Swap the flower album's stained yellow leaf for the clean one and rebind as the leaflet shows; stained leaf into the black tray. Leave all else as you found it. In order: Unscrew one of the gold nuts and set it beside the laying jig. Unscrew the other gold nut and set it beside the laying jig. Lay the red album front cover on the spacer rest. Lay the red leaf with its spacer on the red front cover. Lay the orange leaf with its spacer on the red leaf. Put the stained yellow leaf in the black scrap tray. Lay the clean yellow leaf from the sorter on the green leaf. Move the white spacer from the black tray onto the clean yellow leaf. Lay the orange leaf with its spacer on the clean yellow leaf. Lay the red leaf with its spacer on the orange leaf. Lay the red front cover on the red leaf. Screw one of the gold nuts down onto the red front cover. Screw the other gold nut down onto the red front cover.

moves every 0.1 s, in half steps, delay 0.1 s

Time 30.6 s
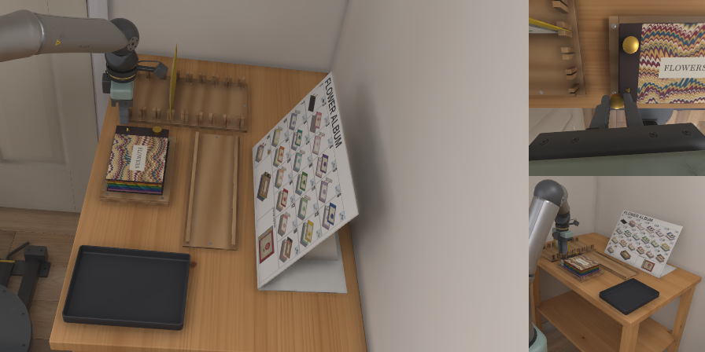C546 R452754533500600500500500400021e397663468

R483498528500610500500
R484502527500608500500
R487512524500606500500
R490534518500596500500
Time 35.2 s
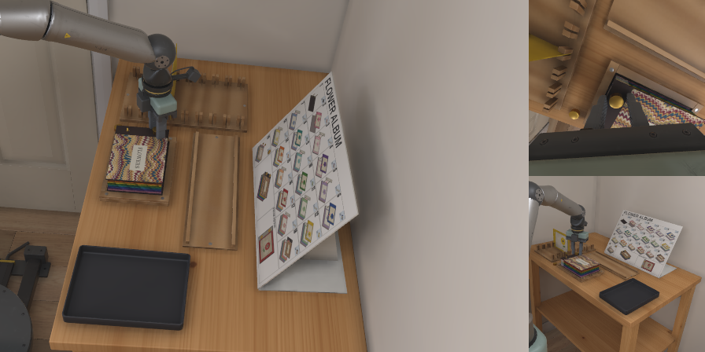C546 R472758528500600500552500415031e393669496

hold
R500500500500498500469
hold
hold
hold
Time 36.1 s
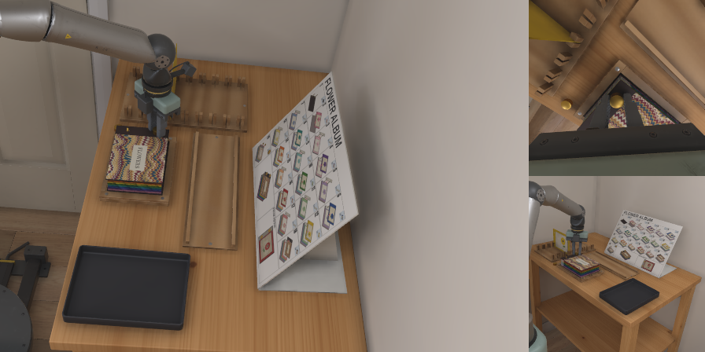C546 R472758528500600500579500438021e394668494

R500500500500388500500
R500500500500388500500
R500500500500388500500
R500500500500388500500
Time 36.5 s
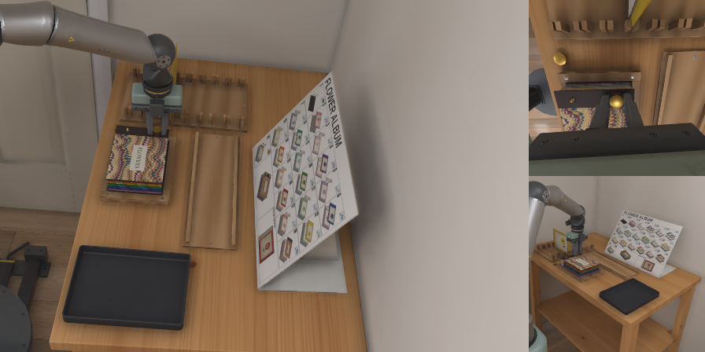C546 R472758528500600500598500519021e396668490

R500500500500388500500
R499500499500388500500
R499500499500388500500
R499500499500388500500
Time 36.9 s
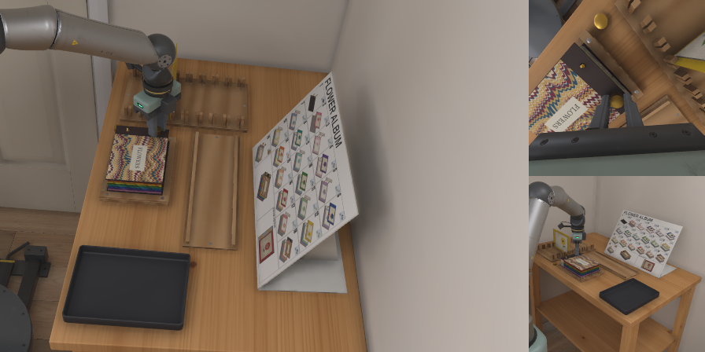C546 R472758528500600500550500587021e398668485

R497500500500388500500
R497500500500388500500
R499500499499388501500
R499500499499388501500
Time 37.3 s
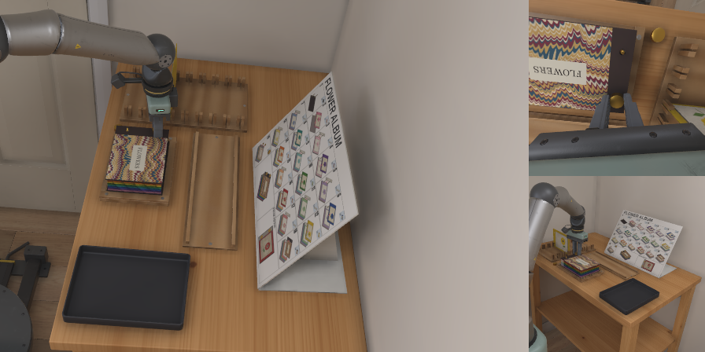C546 R472757528500600500458500591021e401668480

R499500499500388500500
R499500499500388500500
R499500499499388501500
R499500499497388500500
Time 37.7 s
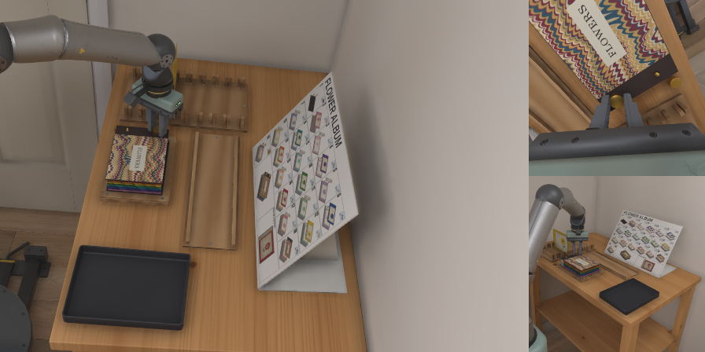C546 R472757528500600500404500528021e404669476

R500500497500388500500
R500500497500388500500
R500500497500388500500
R499500499500388500500
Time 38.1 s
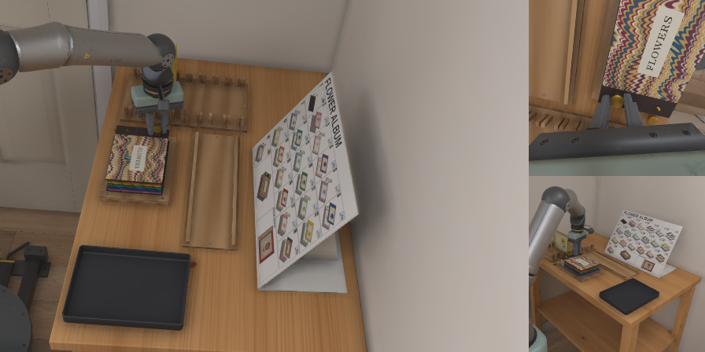C546 R472757528500600500416500446021e408670471

R499500499500388500500
R499500499500388500500
R500500500500388500500e521514470
R500500500500388500500
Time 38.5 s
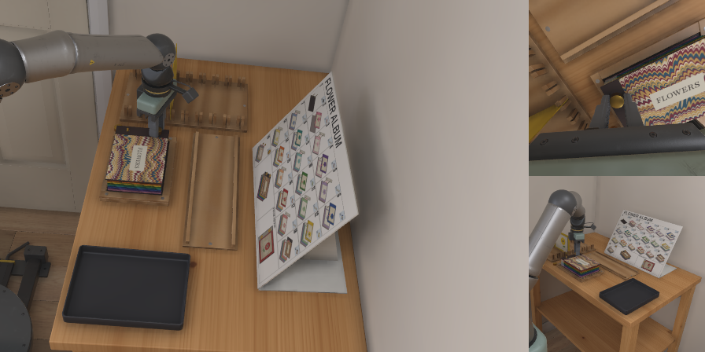C546 R472757528500600500486500401021e412673466

R500500500500390500500
R500500500500388500500
R500500500500414500500
R500500500500458500500
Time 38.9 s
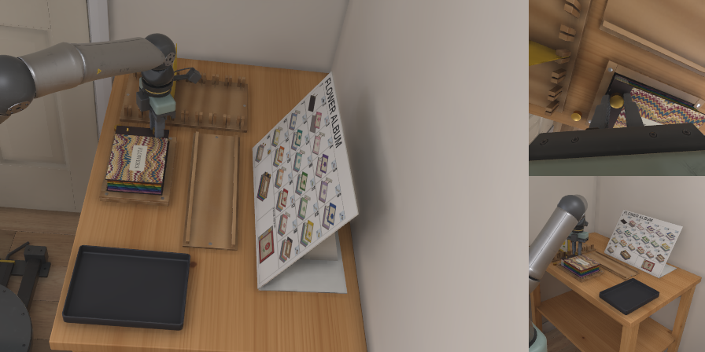C546 R472757528500600500555500416021e415676461

hold
hold
R500500500500502500510
hold
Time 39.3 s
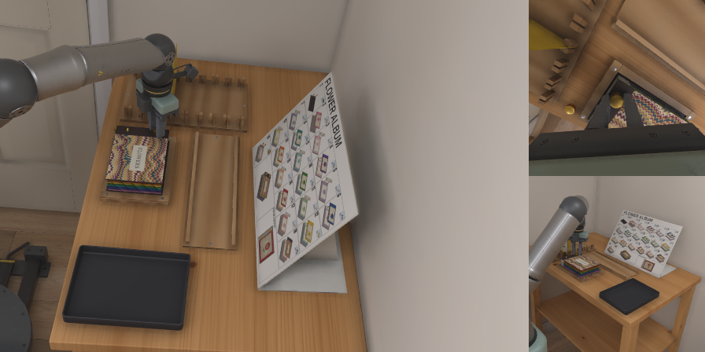C546 R472757528500600500563500422031e416676460

R500500500500500500500
hold
R500500500500508500500
R500500500500548500500
R499500501500590500500
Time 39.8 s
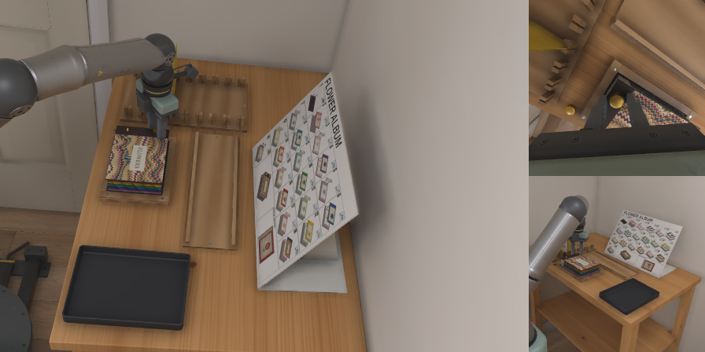C546 R472757528500600500561500421031e416676460

R499498501500608500500
R500500500500612500500
R501500501500612500500
R500500500500610500500
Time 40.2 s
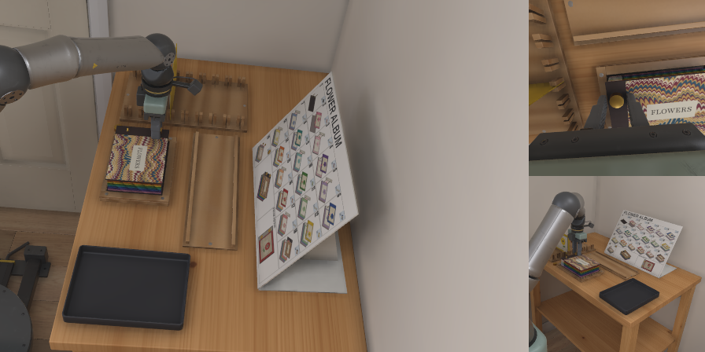C546 R472757528500600500489500401031e412673466

R500498500500610500500
R500500500500612500500
R501500501500612500500
R500500500500612500500
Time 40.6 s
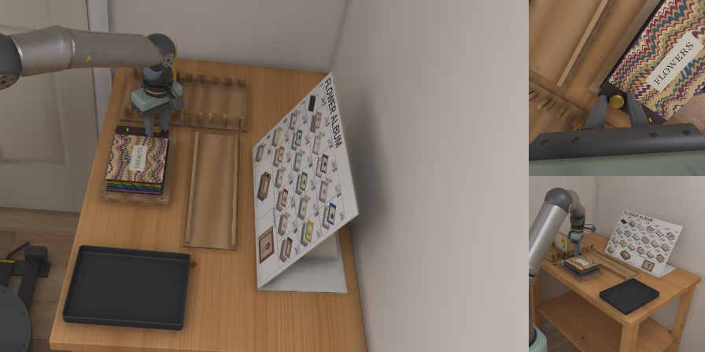C546 R472757528500600500413500451031e407670472

R500500500500612500500
R500500500500612500500
R500500500500612500500
R500500500500612500500
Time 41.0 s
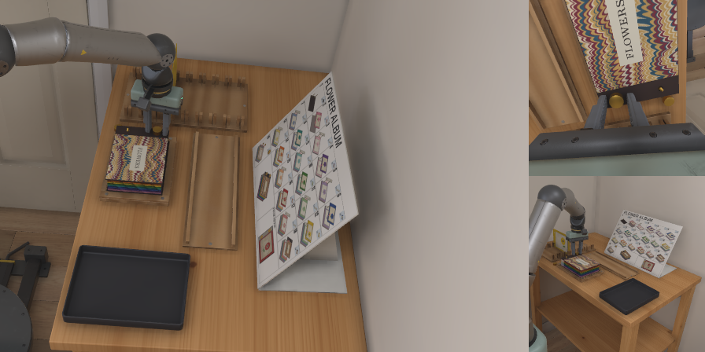C546 R472757528500600500403500523031e404669476

R500500500500612500500
R500500500500612500500
R500500500500612500500
R500500500501612501500
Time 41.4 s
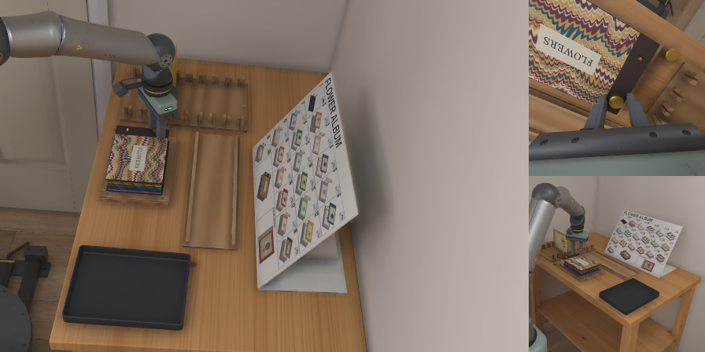C546 R472757528500600500454500589031e401668480

R500500500501612501500
R501500499500612500500
R500500500500612500500
R500500500500612500500
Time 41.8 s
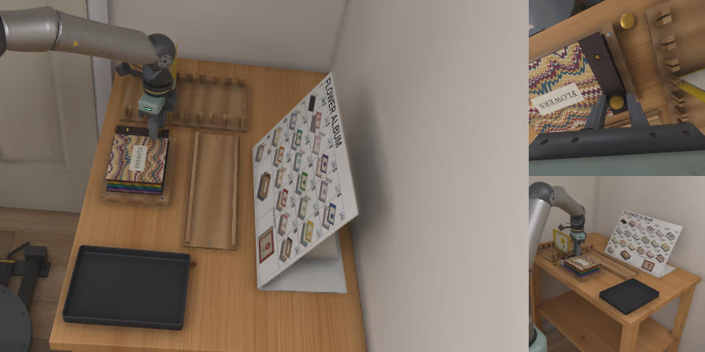C546 R472757528500600500546500589031e398668486

R500500500500612500500
R500500500500610500500
R500500500500610500500
R500500500500612500500
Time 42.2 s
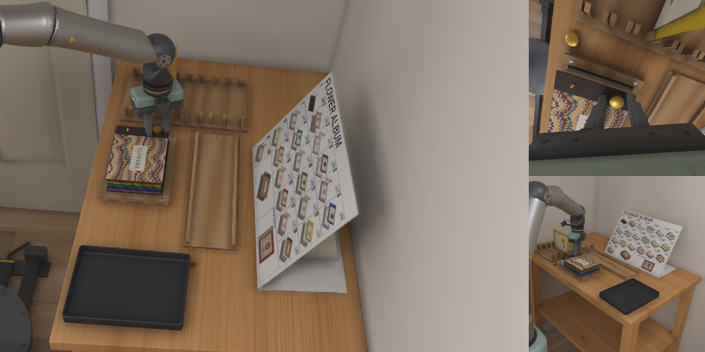C546 R472757528500600500597500524031e396668490

R500500500500612500500
R500500500500612500500
R500500500500612500500
R500500500500604500500
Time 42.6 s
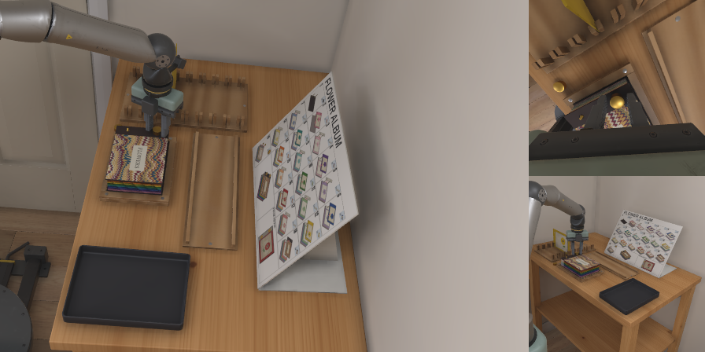C546 R472757528500600500587500451031e394668494

R500500500500564500500
R500500500500522500500
R500500500500504500500
hold
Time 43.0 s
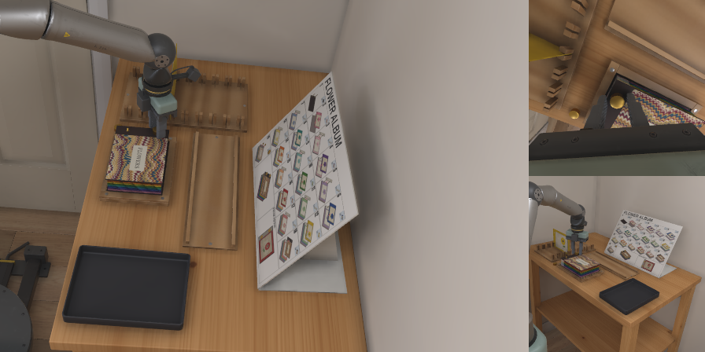C546 R472757528500600500553500415031e393669496

R500500500500500500469
hold
hold
hold
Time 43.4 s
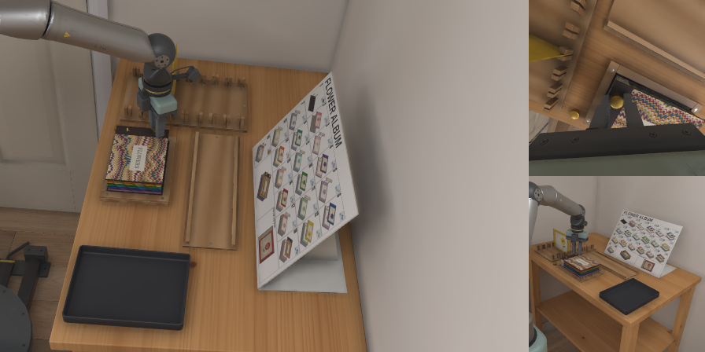C546 R472757528500600500553500415021e393669496

R500500500500492500500
R500500500500452500500
R500500500500410500500
R500500500500392500500
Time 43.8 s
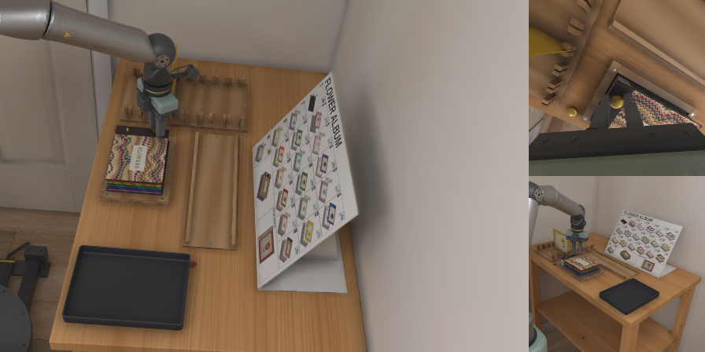C546 R472757528500600500572500431021e394668495

R500500500500388500500
R500500500500388500500
R500500500500388500500
R500500500500388500500
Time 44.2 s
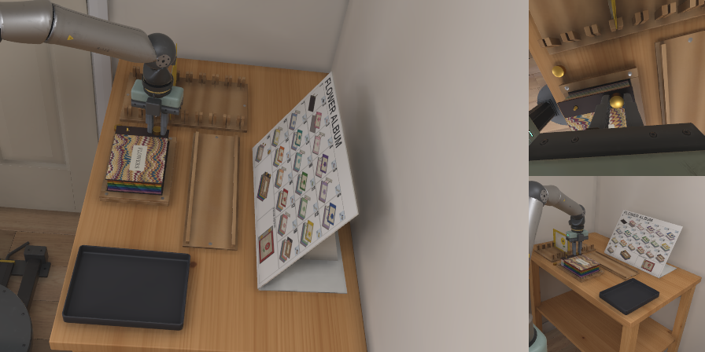C546 R472757528500600500600500498021e395668491

R500500500500388500500
R500500500500388500500
R500500500500388500500
R500500500500388500500
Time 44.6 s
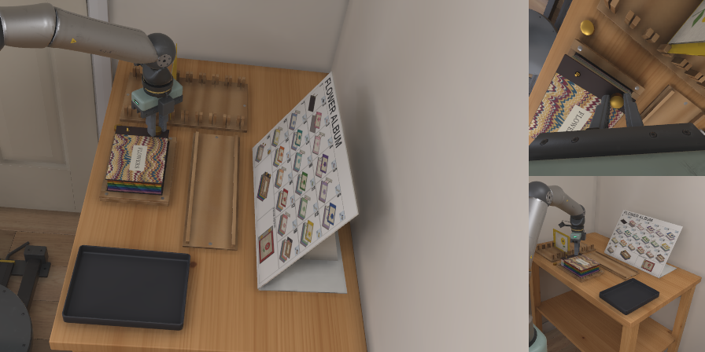C546 R472757528500600500567500574021e398668487

R500500500500388500500
R500500500500388500500e516502473
R500500500500388500500
R500500500500388500500
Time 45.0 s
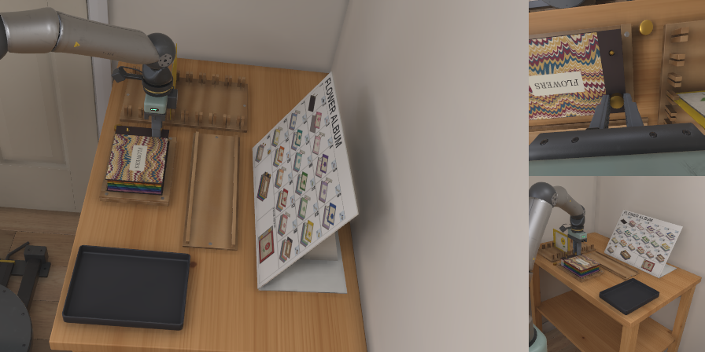C546 R472757528500600500488500599021e401668482

R500500500500388500500
R500500500500388500500
R500500500500388500500
R500500500500388500500
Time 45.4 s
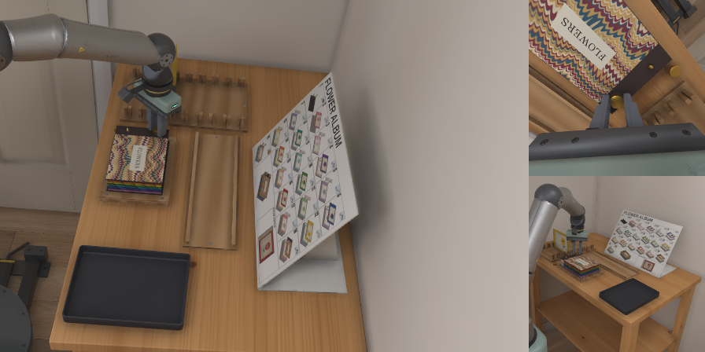C546 R472757528500600500417500556021e403668477

R500500500500388500500
R500500500500388500500
R500500500500388500500
R500500500500388500500
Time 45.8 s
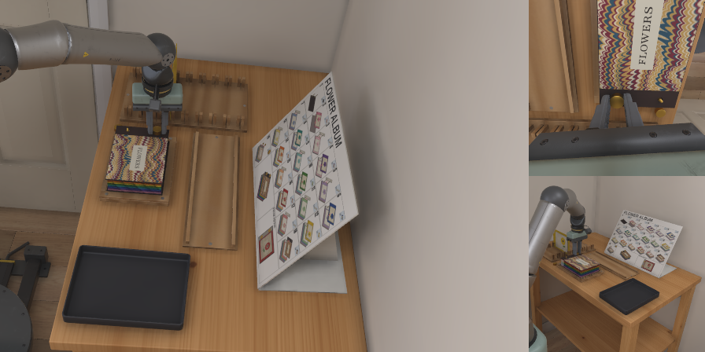C546 R472757528500600500403500475021e407670473

R500500500500388500500
R500500500500388500500
R500500500500390500500
R500500500500390500500
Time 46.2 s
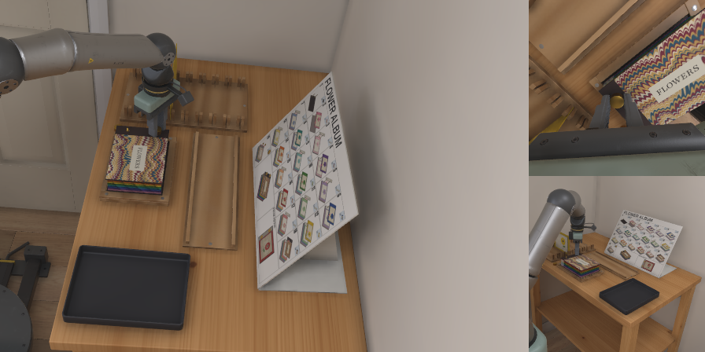C546 R472757528500600500455500411021e410672468

R500500500500388500500
R500500500500386500500
R500500500500396500500
R500500500500436500500
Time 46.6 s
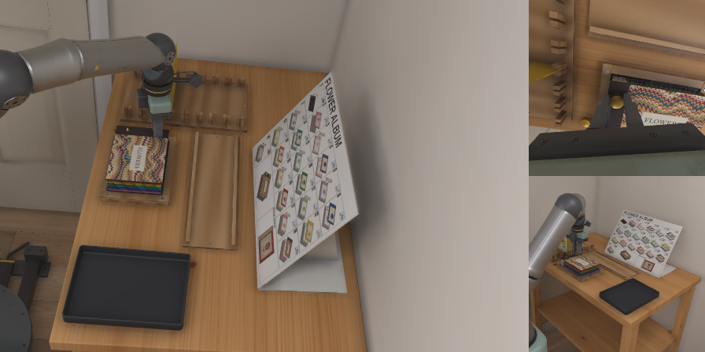C546 R472757528500600500538500407021e414675463

R500500500500478500500
hold
hold
R500500500500500500510
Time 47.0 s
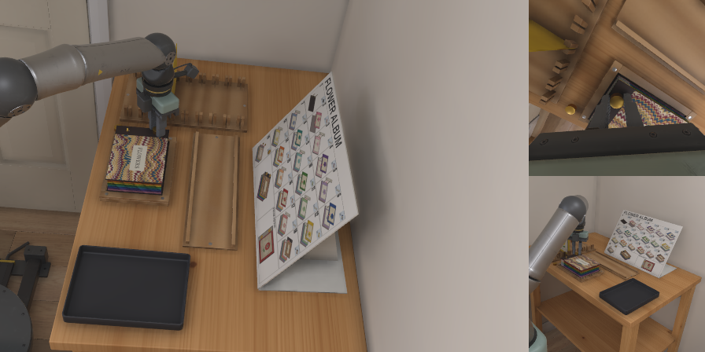C546 R472757528500600500563500422021e416676461

hold
R500500500500508500500
R500500500500548500500
R499500501500590500500
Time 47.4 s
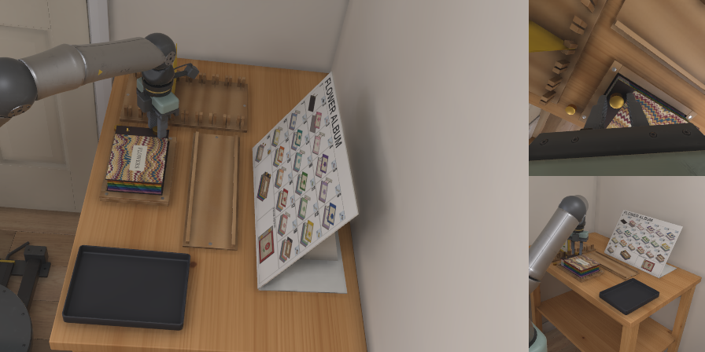C546 R472757528500600500557500418031e415675462

R500500500500608500500
R500500500500612500500
R500500500500612500500
R500500500500612500500
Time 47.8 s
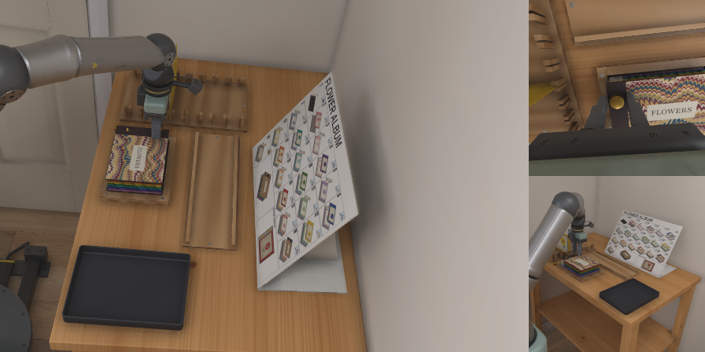C546 R472757528500600500479500402031e411672467

R500500500500612500500
R500500500500612500500
R500500500500612500500
R500500500500610500500
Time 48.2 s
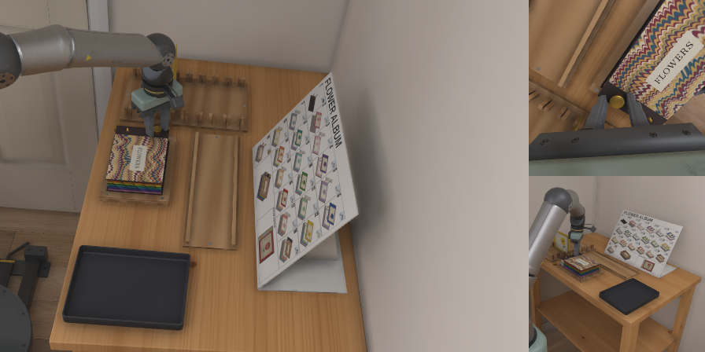C546 R472757528500600500412500452031e407670472

R500500500500610500500
R500500500500612500500
R500500500499612501500
R500500500499612501500
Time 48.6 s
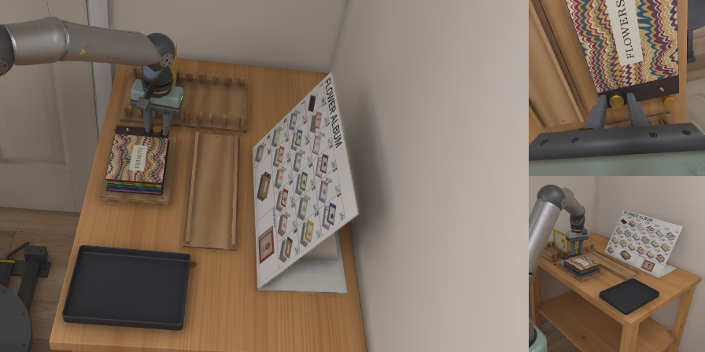C546 R472757528500600500406500534031e403669477

R500500500500612500500
R500500500501612499500
R500500500500612500500
R500500500500612500500
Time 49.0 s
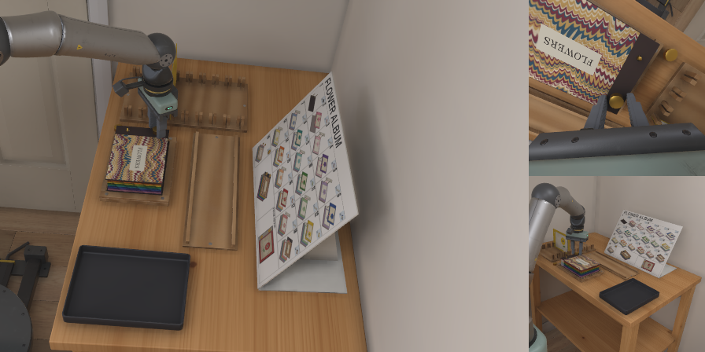C546 R472757528500600500464500593031e401668482

R500500500500612500500
R499500499500612500500
R500500500500612500500
R500500500500612500500
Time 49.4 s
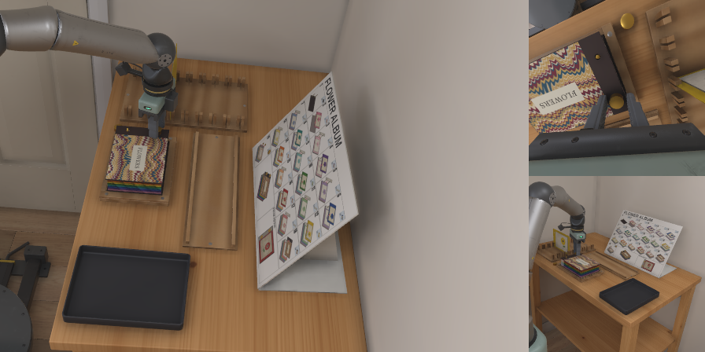C546 R472757528500600500537500593031e399668485

R500500500500612500500
R500500500500612500500
R500500500500612500500
R500500500500612500500
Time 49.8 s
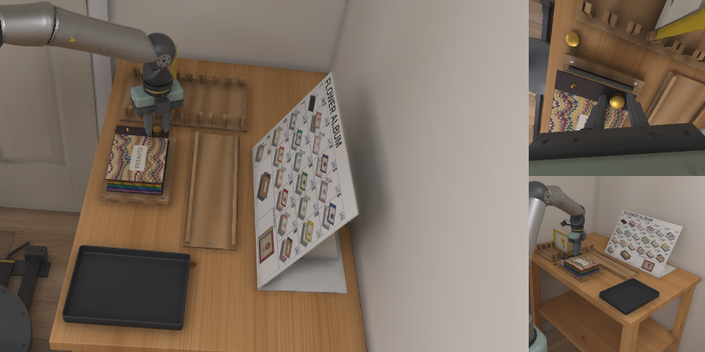C546 R472757528500600500594500534031e396668489

R500500500500612500500
R500500500500612500500e493502513
R500500500500610500500
R501500499500604500500
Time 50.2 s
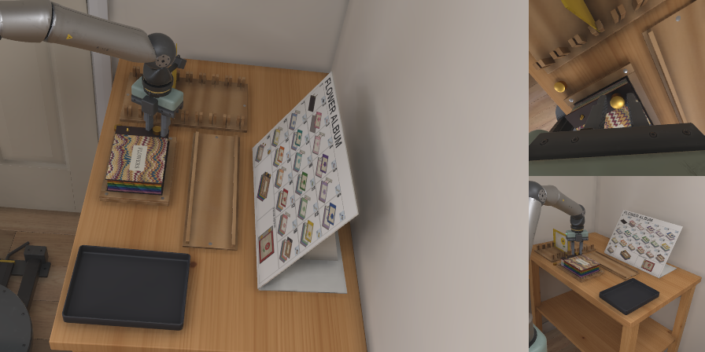C546 R472757528500600500582500442031e394668494

R500500500500566500500
hold
hold
hold
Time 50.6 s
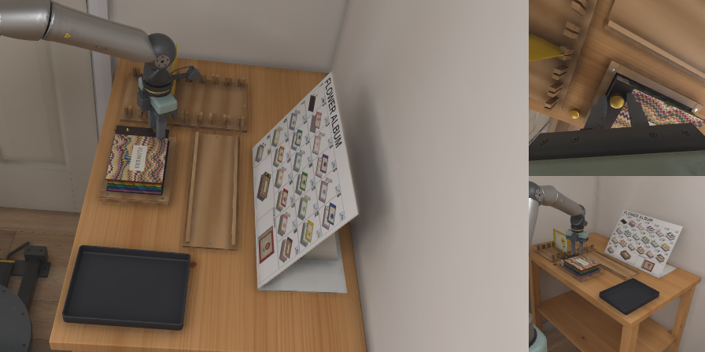C546 R472757528500600500553500415031e393669496

R500500500500500500469
hold
hold
hold
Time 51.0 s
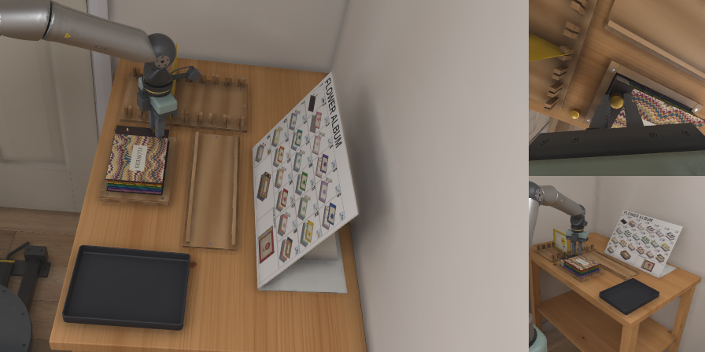C546 R472757528500600500553500415021e393669496

R500500500499474499500
R500500500499428499500
R500500500500398500500
R500500500500390500500
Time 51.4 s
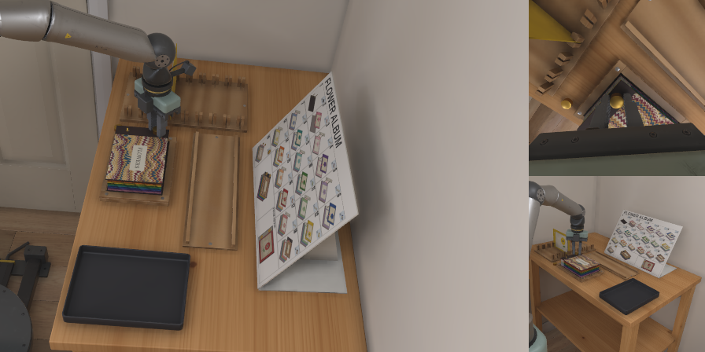C546 R472757528500600500585500448021e394668493

R500500500500388500500
R500500500500388500500
R500500500500388500500
R500500500500388500500
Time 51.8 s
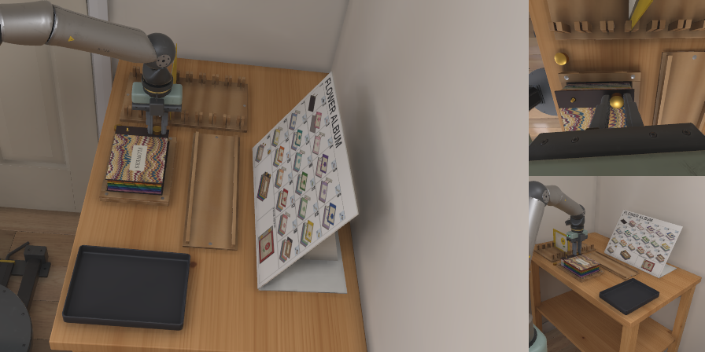C546 R472757528500600500595500530021e396668489

R500500500500388500500
R500500500500388500500
R500500500500388500500
R500500500500390500500
